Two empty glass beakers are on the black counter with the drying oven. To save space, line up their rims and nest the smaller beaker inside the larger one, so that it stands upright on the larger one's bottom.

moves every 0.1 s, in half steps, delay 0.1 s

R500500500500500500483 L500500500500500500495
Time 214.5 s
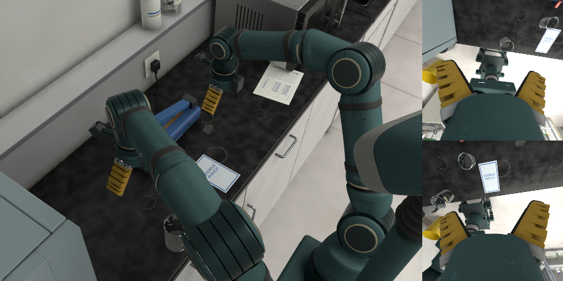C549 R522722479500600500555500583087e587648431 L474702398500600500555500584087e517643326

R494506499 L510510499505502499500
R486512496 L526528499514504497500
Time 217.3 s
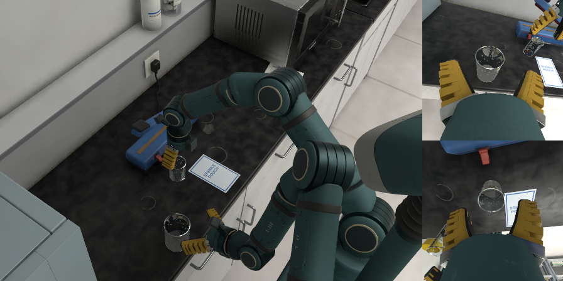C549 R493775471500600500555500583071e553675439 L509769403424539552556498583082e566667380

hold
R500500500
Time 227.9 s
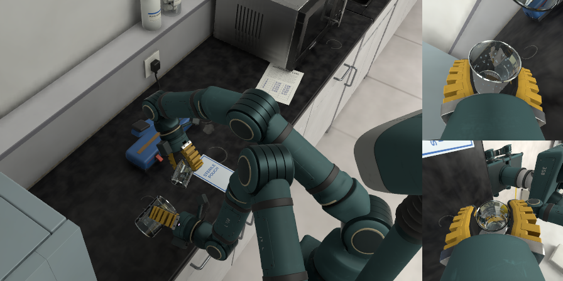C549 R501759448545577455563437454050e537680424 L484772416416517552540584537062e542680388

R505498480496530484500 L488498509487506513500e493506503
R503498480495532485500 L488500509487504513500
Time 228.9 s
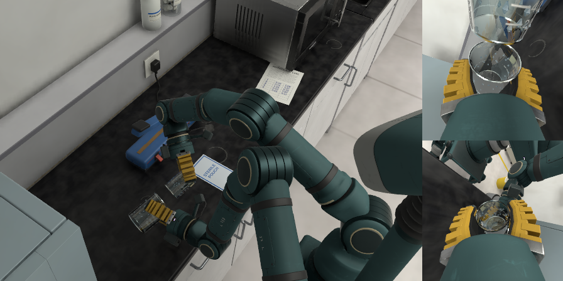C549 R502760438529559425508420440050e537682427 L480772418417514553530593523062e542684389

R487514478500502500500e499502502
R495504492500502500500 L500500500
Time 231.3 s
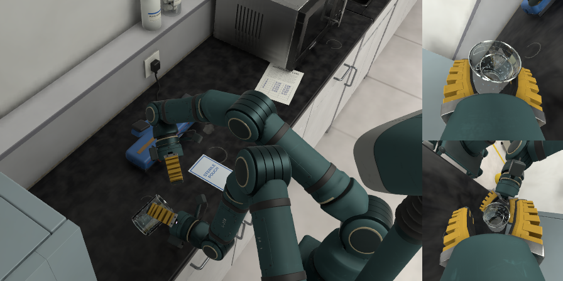C549 R494758437527558423503420440066e538685430 L483772416416516553537587532062e540682388

R515436537500500500500 L521504485524490475500
R511444528 L521506485526492476500
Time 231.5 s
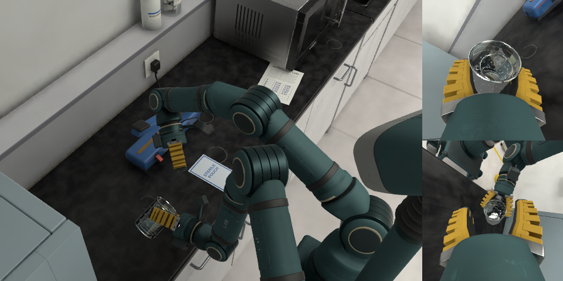C549 R496750443527558423503420440066e540683432 L485773415416519551543580541062e538680387

R507460519 L517506487526492476500
R505470515 L516506489526490476500
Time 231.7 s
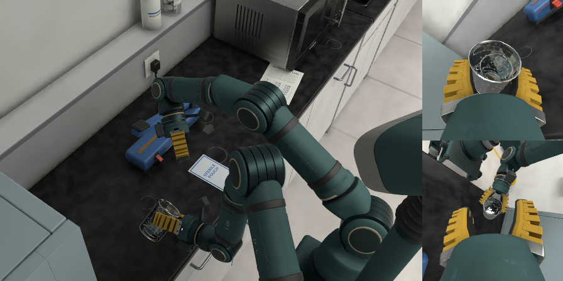C549 R498744446527558423504420440066e542680433 L488773413416521550548571550062e536679385

R503484507 L515508490526490476500
L513510489524492475500
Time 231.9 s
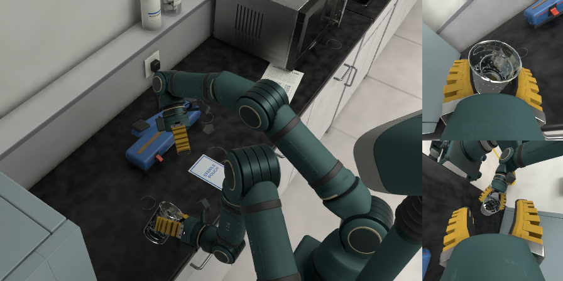C549 R498741448527558423504420440066e543680433 L489774412416524549553561559062e534678384

L512512488526492473500
L510512492526492476500
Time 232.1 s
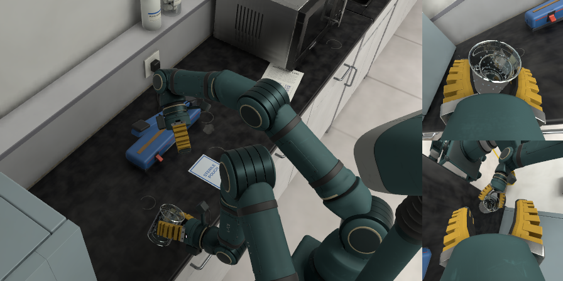C549 R498740448527558423504420440066e543679433 L491775410417527549556550567062e531677383

L510512495526492476500
L509514494524490475500
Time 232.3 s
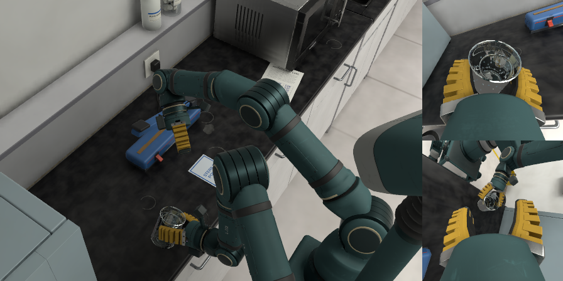C549 R498740448527558423503420440066e543679433 L492776410418530549558537573062e528678382

L506516494524490475500
L505516496523492477500
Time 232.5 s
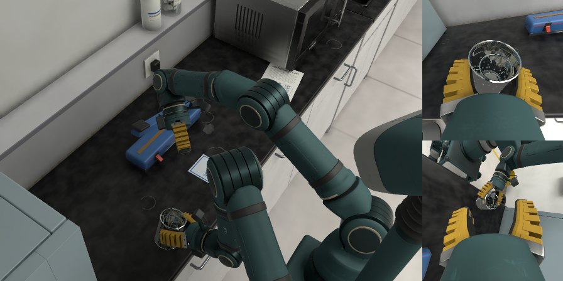C549 R498740448527558423504420440066e543679433 L493778409419533549558524578062e525678381

L505520496521494480500
L504524498517494484500
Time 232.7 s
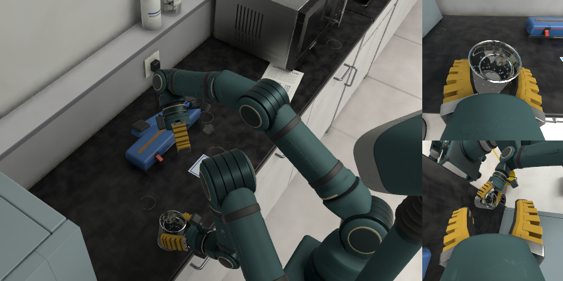C549 R498740448527558423504420440066e543679433 L494780408421535550556511582062e521679380

L503520499510496492500
L502512501
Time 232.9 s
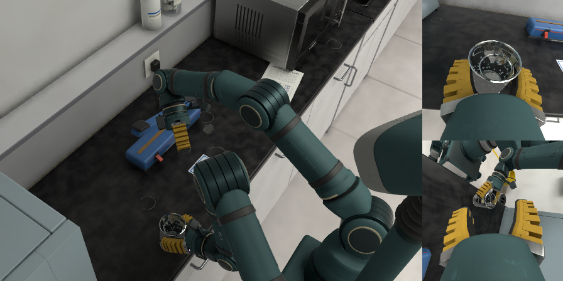C549 R498740448527558423504420440066e543679433 L494783408422537550555502584062e519681380

L500506500
L498504499500500500519
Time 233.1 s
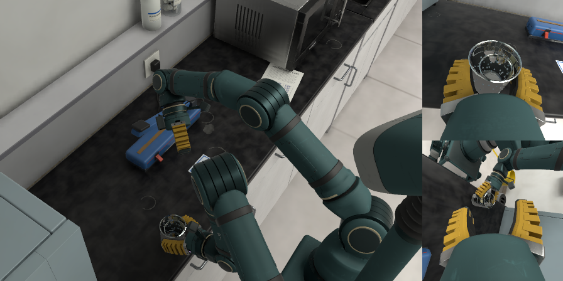C549 R498740448527558423504420440066e543679433 L494784408422537551555501584062e518683381

hold
hold
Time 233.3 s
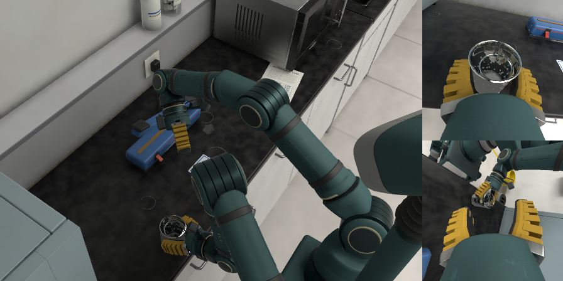C549 R498740448527558423504420440066e543679433 L494784408422537551555500584062e518683381

hold
hold
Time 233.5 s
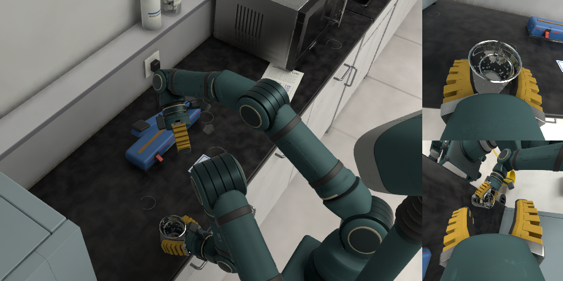C549 R498740448527558423504420440066e543679433 L494784408422537551554500584063e518683381

hold
hold
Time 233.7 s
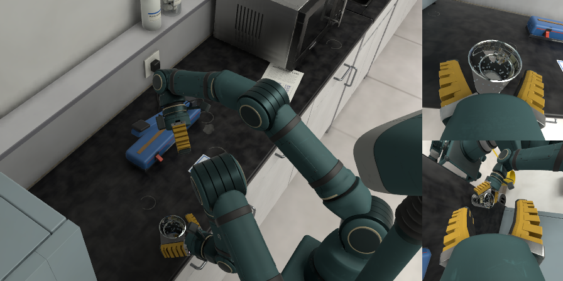C549 R498740448527558423504420440066e543679433 L494785408422537551554500584082e518683381

hold
L515496490
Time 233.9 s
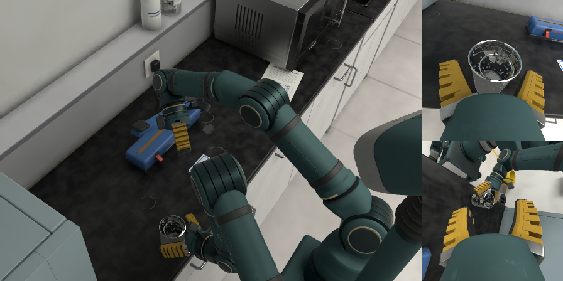C549 R498740448527558423504420440066e543679433 L494785408422537551555500584082e518683381

L530488481
L544476470
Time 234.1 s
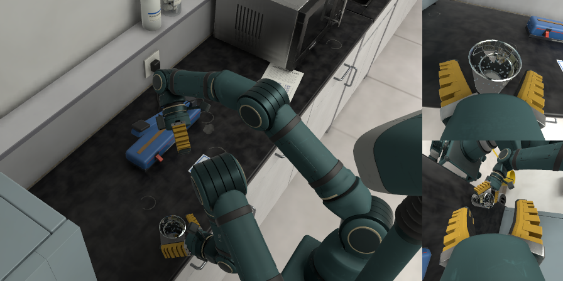C549 R498740448527558423503420440066e543679433 L495784407422537551555500584083e519683381

L551464466
L551450466
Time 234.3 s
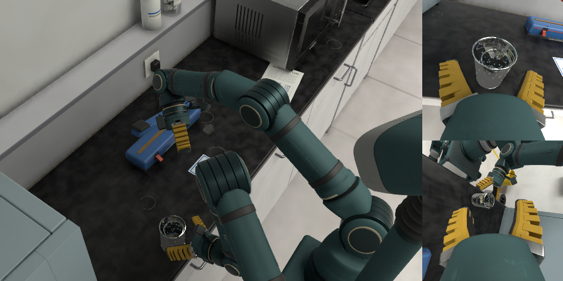C549 R498740448527558423504420440066e543679433 L500782404422537551555500584083e521681381

L543442472500500500500
L531446479
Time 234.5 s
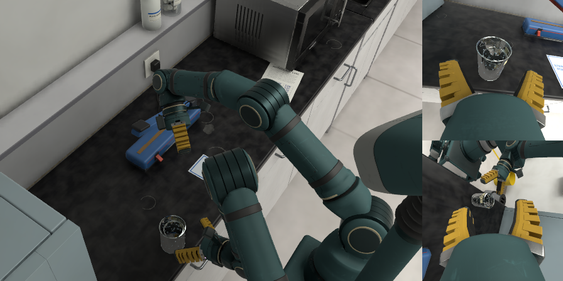C549 R498740448527558423504420440066e543680433 L506776400422537551555500584083e524676380

L520456486
L509476494
